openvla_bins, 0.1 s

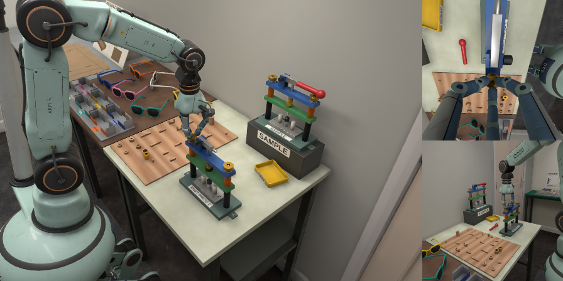R -61 -27 1026, 0 79 61, -98 12 -16, 12, tips 0 -16 148, 11 7 148, -12 7 148. Base. Camera 813, 0 -79 -61

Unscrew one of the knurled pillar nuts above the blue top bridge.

128 128 128 128 128 128 32 128 130 127 127 127 128 129 127 128 128 128 128
